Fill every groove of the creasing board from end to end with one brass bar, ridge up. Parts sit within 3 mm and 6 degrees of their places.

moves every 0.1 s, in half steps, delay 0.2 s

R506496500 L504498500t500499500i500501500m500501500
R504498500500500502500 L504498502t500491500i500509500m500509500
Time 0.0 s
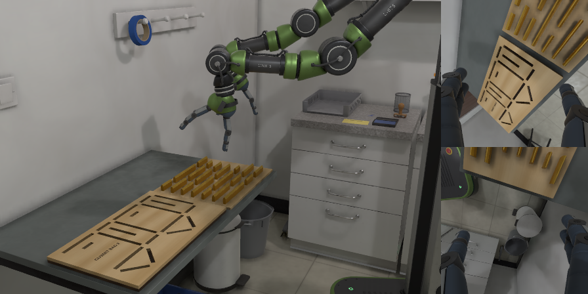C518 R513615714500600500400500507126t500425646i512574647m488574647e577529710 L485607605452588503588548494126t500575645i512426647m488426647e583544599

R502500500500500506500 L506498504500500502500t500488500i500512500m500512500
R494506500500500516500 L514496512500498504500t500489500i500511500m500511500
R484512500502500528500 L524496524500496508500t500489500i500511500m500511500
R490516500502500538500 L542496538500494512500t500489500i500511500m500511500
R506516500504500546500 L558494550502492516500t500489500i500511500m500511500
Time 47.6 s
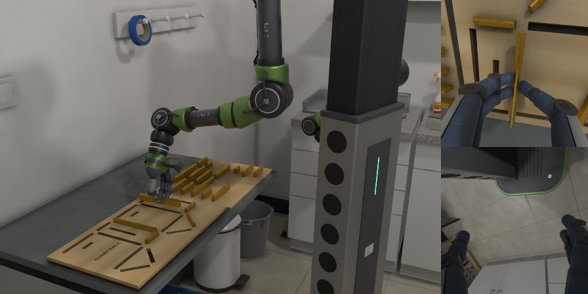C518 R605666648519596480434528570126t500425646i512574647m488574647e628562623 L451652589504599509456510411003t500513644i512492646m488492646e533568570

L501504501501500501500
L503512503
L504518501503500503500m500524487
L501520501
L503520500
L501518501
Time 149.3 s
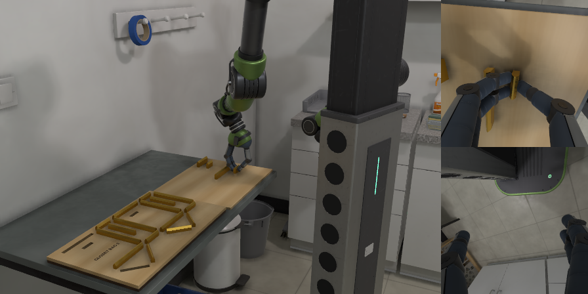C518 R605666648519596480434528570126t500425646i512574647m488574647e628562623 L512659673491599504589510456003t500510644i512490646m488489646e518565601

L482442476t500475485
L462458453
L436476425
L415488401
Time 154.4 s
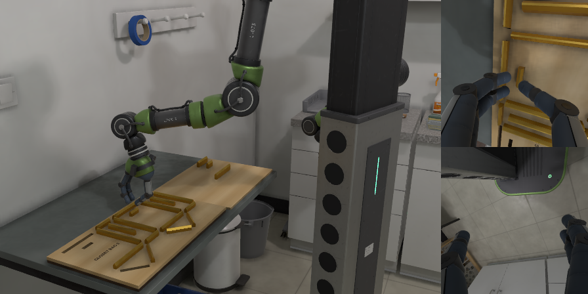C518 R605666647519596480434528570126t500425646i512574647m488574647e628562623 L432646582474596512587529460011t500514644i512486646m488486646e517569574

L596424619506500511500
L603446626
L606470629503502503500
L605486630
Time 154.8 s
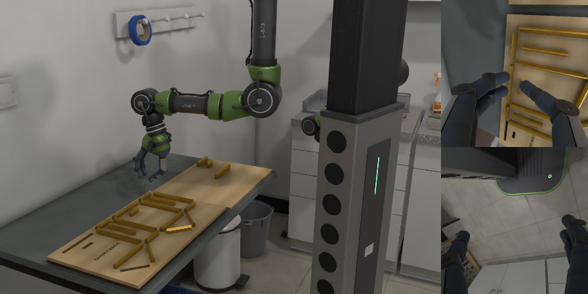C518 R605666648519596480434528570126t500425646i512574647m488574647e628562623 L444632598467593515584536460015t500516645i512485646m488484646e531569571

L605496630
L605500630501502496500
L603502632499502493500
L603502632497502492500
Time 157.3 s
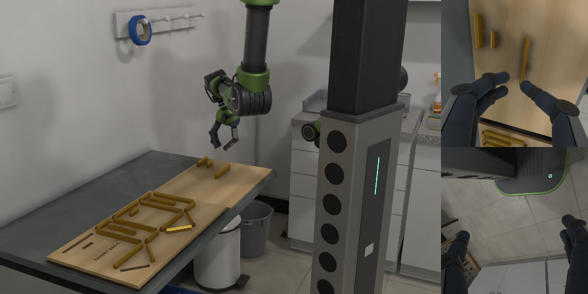C518 R605675648519596480434528570126t500425646i512574647m488574647e628571624 L498638666480597510588522457015t500517645i512485646m488484646e519577586

R501556499e500556500 L501554499e500556500
R500552497e501554499 L501552499e500556500
R500542497e506552494 L501542499e500556500
Re507536493 Le500540500
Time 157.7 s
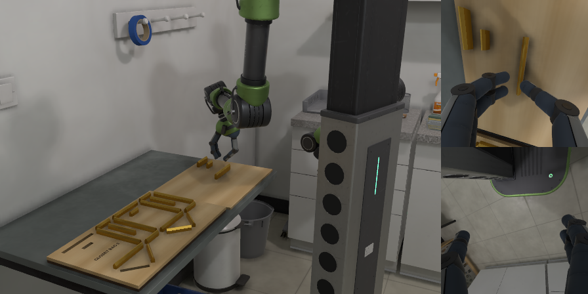C518 R605684648519596480434528570126t500425646i512574647m488574647e627580624 L498648666480597510588522457015t500517645i512485646m488484646e519586586

hold
hold
R501502499
hold
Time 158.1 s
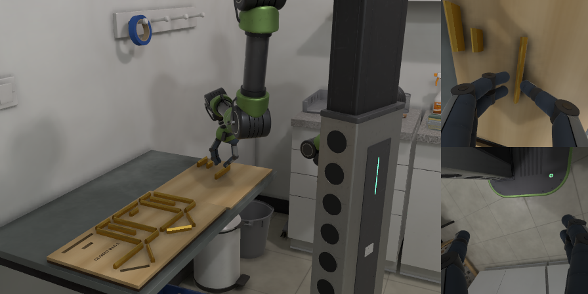C518 R605688648519596480434528570126t500425646i512574647m488574647e629584623 L498652667480597510588522457015t500517645i512485646m488484646e519591586

hold
R500500500
L499506499499502496500
L499516499496502490500
L497526497494500486500
L497534497492500483500
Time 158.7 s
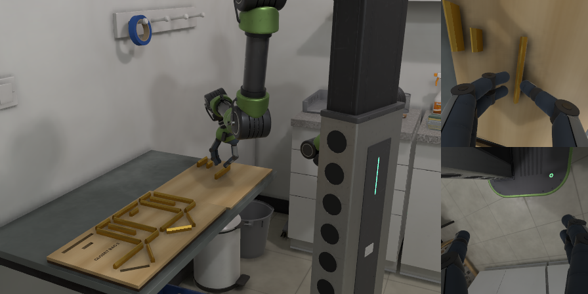C518 R605689648519596480434528570126t500425646i512574647m488574647e628585623 L498652666481598509588521457015t500517645i512485646m488484646e519590587

L500534497493500484500t500498500i500501500m500501500
L499526499t500493497i500505498m500505498
L500516500t500495500i500504500m500504500
Lt500499501i500503501m500504501
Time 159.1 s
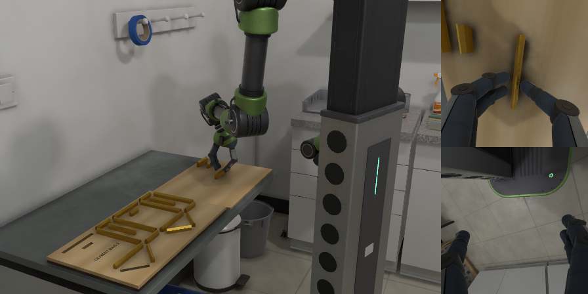C518 R605689648519596480434528570126t500425646i512574647m488574647e628585623 L497658666490599505589512456013t500516645i512485646m488485646e517590591

L501504499t500503501i500497501
Lt500492496i500506497m500506497
Lt500480490i500514493m500514493
Lt500473484i500521490m500520489
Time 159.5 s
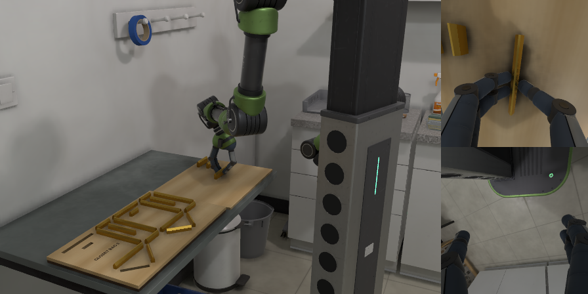C518 R605689648519596480434528570126t500425646i512574647m488574647e628585623 L497659666491599505589511456009t500514645i512487646m488488647e517590591

L501494499503500508500
L503486497508500520500t500476486i500521490m500521489
L504470496513500527500
L503448494513500524500
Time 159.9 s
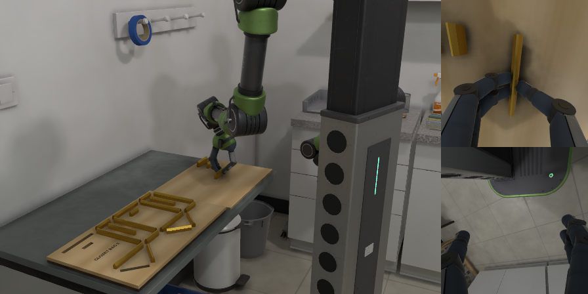C518 R605689648519596480434528570126t500425646i512574647m488574647e628585623 L497659666489599506589513456003t500510643i512489645m488489646e518590590

L493440482510500518500
L476446465508500514500
L453466433507500513500
L431482405507500513500
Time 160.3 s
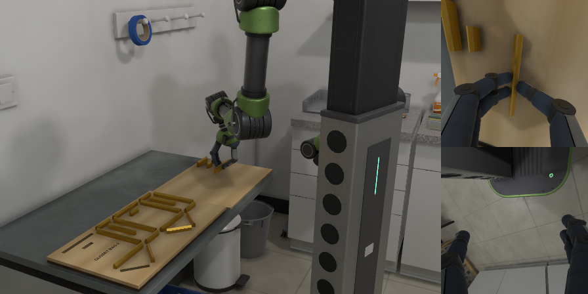C518 R605689648519596480434528570126t500425646i512574647m488574647e628585623 L497652665476596512586527457003t500510643i512489645m488489646e521591583

L417492383507500513500
L408496371506500511500
L405498366504500510500
L404498364503500511500
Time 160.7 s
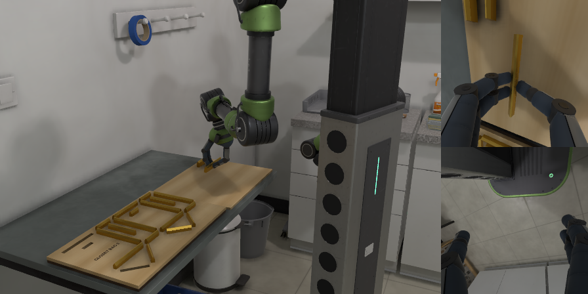C518 R605689648519596480434528570126t500425646i512574647m488574647e628585623 L486649651470594516584534458003t500510643i512489645m488489646e525592570

L401500364
L401500364501498507500
L401500364500498506500
L401500364
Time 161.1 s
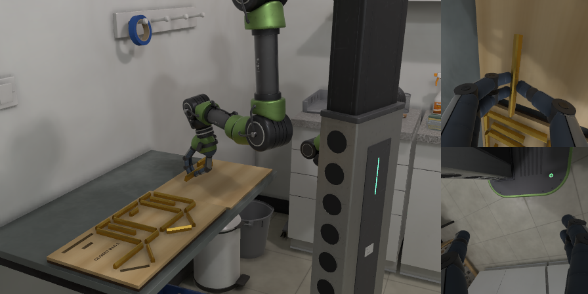C518 R605689648519596480434528570126t500425646i512574647m488574647e628585623 L470649629466592518582539459003t500510643i512489645m488489646e534590563

L401500364499500504500
L401500364500500503500
L400500363
L398500364
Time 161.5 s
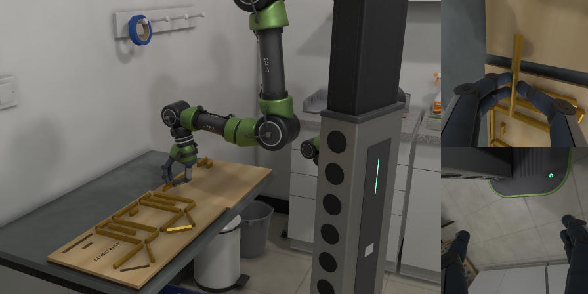C518 R605689648519596480434528570126t500425646i512574647m488574647e628585623 L454649608464591519582541460003t500510643i512489645m488489646e537591568

L398498364496500499500
L398498364496500496500
L398498364494498494500
L397498363496498493500
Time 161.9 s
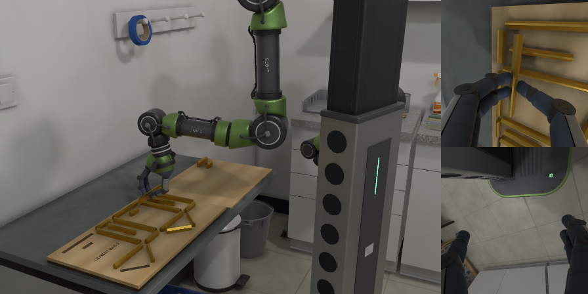C518 R605689648519596480434528570126t500425646i512574647m488574647e628585623 L438649586464591519582540459003t500510643i512489645m488489646e527592573

L397498363494500492500t500477487i500522489
L397496363493500490500
L400496366492500489500
L400496368492500489500
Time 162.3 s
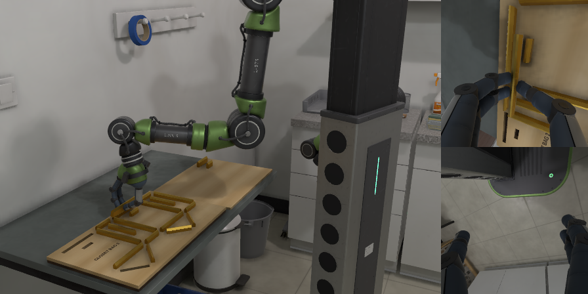C518 R605688648519596480434528570126t500425646i512574647m488574647e628585623 L421650565468593517584536459003t500510643i512489645m488489646e507590571

L407500378493500487500
L419508394493500487500
L441510418493500487500
L462510448492498489500
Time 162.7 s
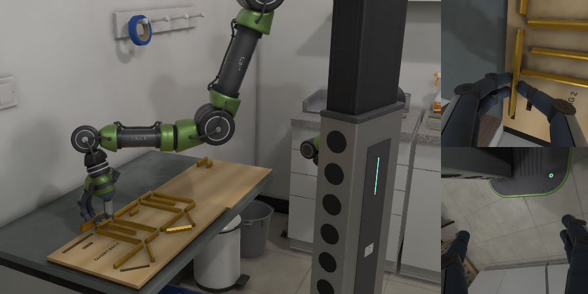C518 R605688647519596480434528570126t500425646i512574647m488574647e628585623 L405650544475596514586529457003t500510643i512489645m488489646e485583563

L480504472493500490500
hold
L499498496
hold
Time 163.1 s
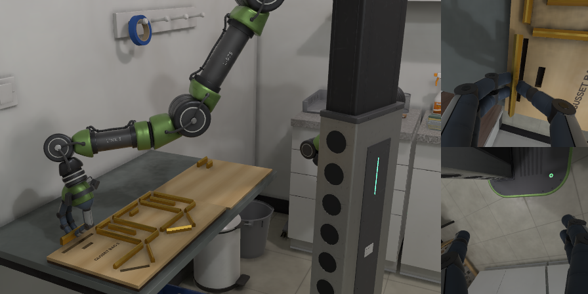C518 R605688647519596480434528570126t500425646i512574647m488574647e628585623 L399652535481598510588521457003t500510643i512489645m488489646e475577560

hold
hold
hold
hold
hold
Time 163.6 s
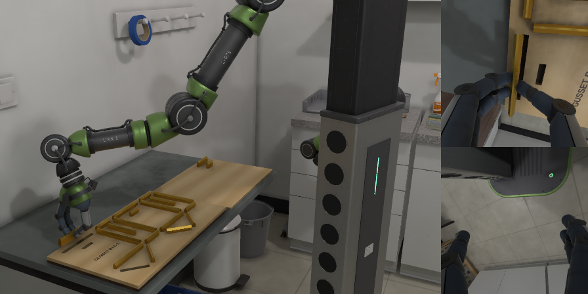C518 R605688648519596480434528570126t500425646i512574647m488574647e628585623 L399652535482598509588520456003t500510643i512489645m488489646e475577560

L504494501
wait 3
L504504499499500496500t500478488
L504510499496500490500
L504514499497500489500
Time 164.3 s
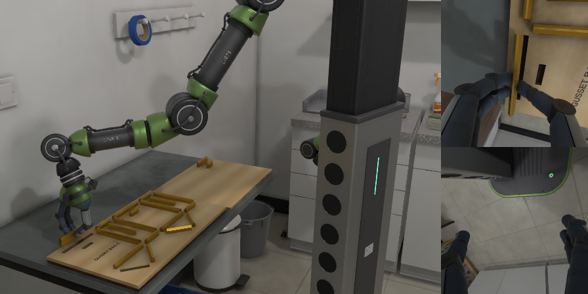C518 R605688647519596480434528570126t500425646i512574647m488574647e628585623 L399652535482598509588520456003t500510643i512489645m488489646e475577560

L506516500496500490500
L506516500
L506514500
L504512501
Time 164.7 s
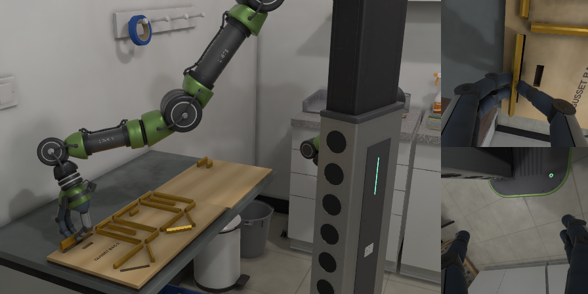C518 R605688647519596480434528570126t500425646i512574647m488574647e628585623 L399655534488599507589514456003t500510643i512489645m488489646e471574560

L503508500
hold
hold
hold
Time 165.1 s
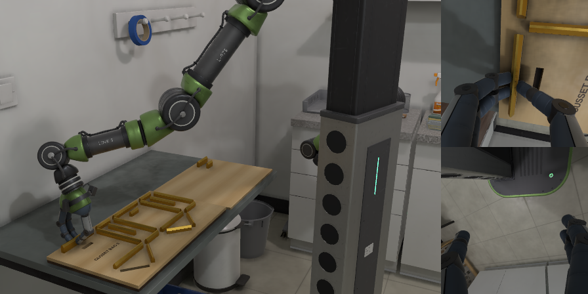C518 R605688647519596480434528570126t500425646i512574647m488574647e628585623 L400658534488599507589513456003t500510643i512489645m488489646e470574559

hold
Lt500488495i500512495m500511496
L503494500t500499500i500501500m500501500
L503490500501500504500t500501500i500499500m500499500
L503484500503500508500t500501500i500498500m500498500
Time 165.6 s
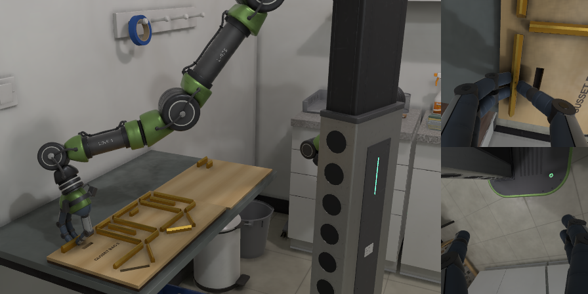C518 R605688647519596480434528570126t500425646i512574647m488574647e628585623 L400658534488599507589513456005t500511644i512489646m488489646e470574559

L504470501504500513500t500500499
L510462507506500514500
L520462528506500514500t500503500i500499500m500498500
L535472555507500513500t500504501i500498500m500498500
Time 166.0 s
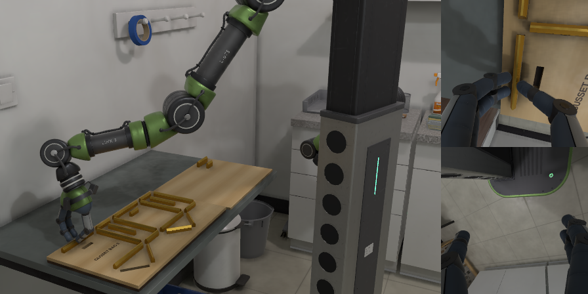C518 R605688648519596480434528570126t500425646i512574647m488574647e628585623 L400654535483598509588519456008t500512643i512487646m488487646e475577560

L554484591507500513500t500504502i500498501
L572492620507500513500i500498501m500498501
L583496640507500513500
L590498650507500513500t500501500m500499500
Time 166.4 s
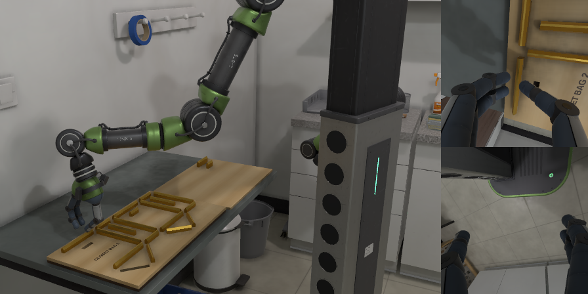C518 R605688647519596480434528570126t500425646i512574647m488574647e628585623 L406651547476596512586527457014t500516645i512485646m488485646e489585566

L592498651507500513500
L592500654507500513500
L592500654507500510500
L592500654506500508500
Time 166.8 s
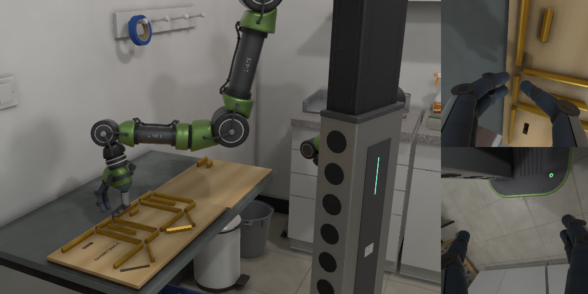C518 R605689648519596480434528570126t500425646i512574647m488574647e628585623 L420650571469594515584535458015t500517645i512485646m488484646e509590573

L590500653506500506500
L590500653504500504500
L589500654
L589500654
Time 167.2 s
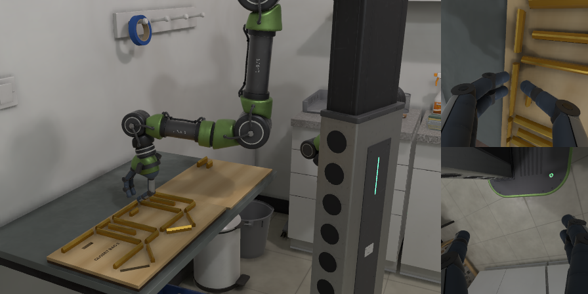C518 R605689648519596480434528570126t500425646i512574647m488574647e628585623 L434650596465592516583539459015t500517645i512485646m488484646e523592573

L589500654
L589500654
L588500656501502496500
L588500656500502494500
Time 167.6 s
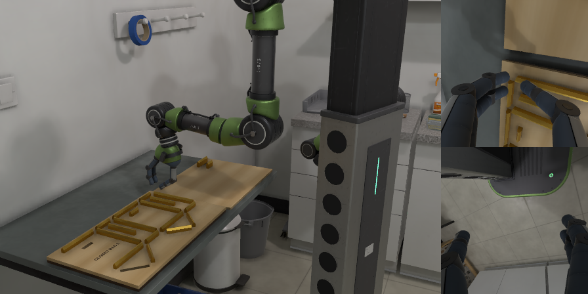C518 R605689648519596480434528570126t500425646i512574647m488574647e628585623 L449650621464592516582540459015t500517645i512485646m488484646e526592572

L589500657499502493500
L589500657497500492500
L589500657497500489500
L588500658496500487500
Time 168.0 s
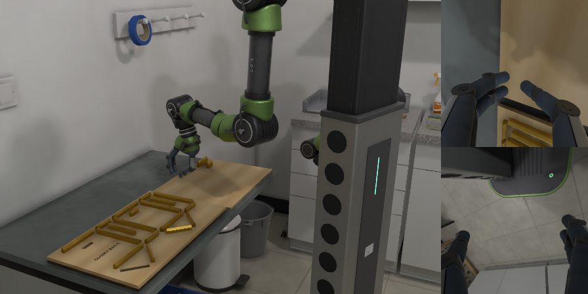C518 R605689648519596480434528570126t500425646i512574647m488574647e628585623 L463650646466593515583537459015t500517645i512485646m488484646e520591577

L586500657496500487500
L585500653496500487500
L576502636494500486500
L562504613496500484500
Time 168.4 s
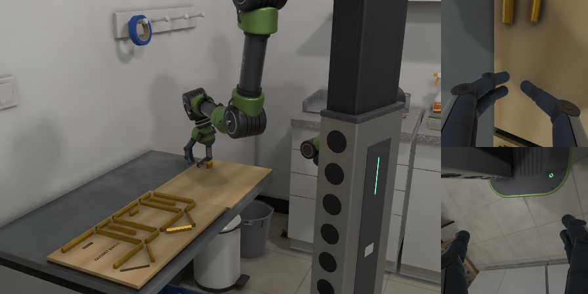C518 R605689648519596480434528570126t500425646i512574647m488574647e628585623 L477651671472595512585530458015t500517645i512485646m488484646e514589593

L542504579496500484500
L525502548496500487500
L514500523497500492500
hold
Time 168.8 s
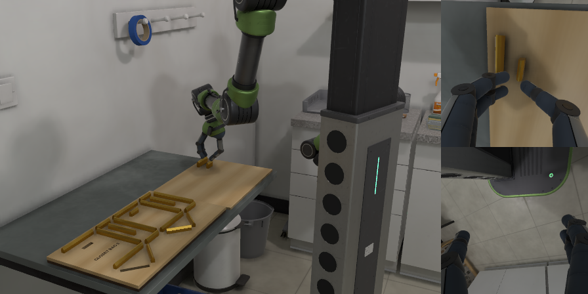C518 R605689648519596480434528570126t500425646i512574647m488574647e628585623 L485652686480597509588522457015t500517645i512485646m488484646e511584608

hold
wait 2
L499500499
hold
L499506499500500497500
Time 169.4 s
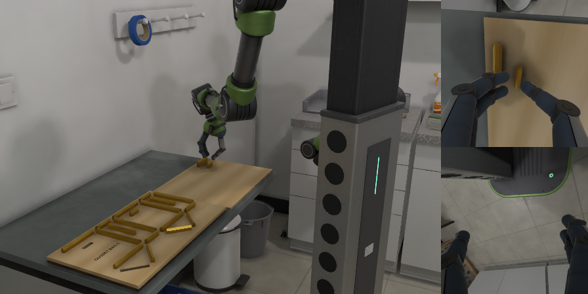C518 R605689648519596480434528570126t500425646i512574647m488574647e628585623 L486652687482598509588520457015t500517645i512485646m488484646e510583609

L499516499497500492500
L499526499494500489500
L499532499492500486500
L499532499493500487500t500499500i500501500m500501500
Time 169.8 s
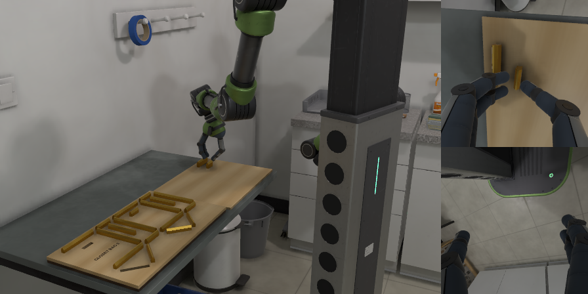C518 R605689648519596480434528570126t500425646i512574647m488574647e628585623 L486654687485599507589517457015t500517645i512485646m488484646e509583611

L500526497t500492497i500506498m500506498
L500516497t500496500i500505500m500504500
Lt500497501m500504501
Lt500502501i500499501m500499501
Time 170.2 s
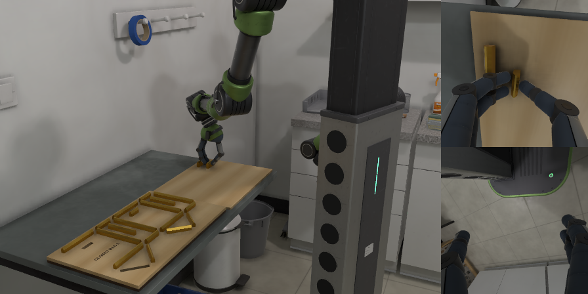C518 R605689648519596480434528570126t500425646i512574647m488574647e628585623 L486659687490599504589510456008t500513644i512488646m488488646e507580615

Lt500491496i500507497m500507497
Lt500480489i500516492m500515492
Lt500475484i500521489m500520489
L501494499504500507500t500477486
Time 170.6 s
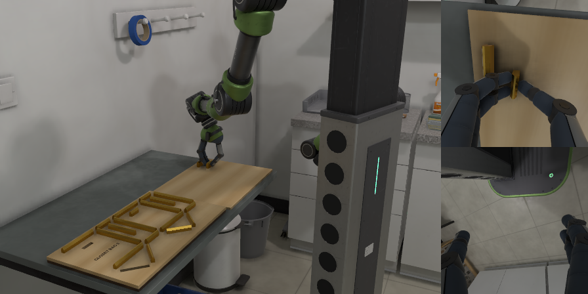C518 R605689648519596480434528570126t500425646i512574647m488574647e628585623 L485659687490599504589510456005t500511644i512489646m488489646e507580615

L503488497508500517500t500477487i500521490m500520490
L504470496511500523500
L503448494510500521500
L494440480508500517500
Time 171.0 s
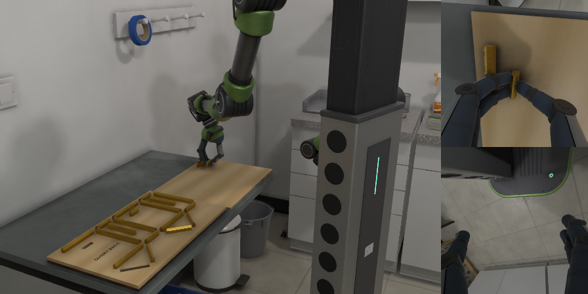C518 R605689648519596480434528570126t500425646i512574647m488574647e628585623 L486658687484598507588518457003t500510643i512489645m488489645e509582611

L483448458508500514500
L463468424507500513500
L446482390507500513500
L434492363506500514500
